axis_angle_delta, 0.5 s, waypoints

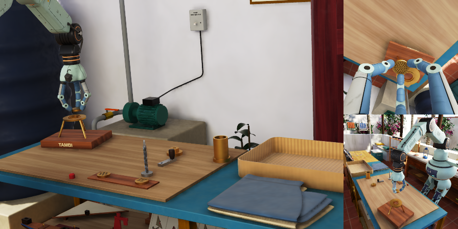R 590 155 844, -1 -1 -100, -6 100 -1, 33, tips 0 -24 146, 22 12 146, -21 12 146. Base. Camera -824 -1246 1244, 80 56 -23, 56 -82 -8

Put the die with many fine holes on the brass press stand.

position: 4.4 5.9 -2.0; rotation: -0.01 -0.04 1.00 5.9; gripper: 1.8; thumb: 0.0 0.5 -0.2; index: -0.5 -0.3 -0.2; middle: 0.5 -0.3 -0.2
base: 0.0 0.0 0.0
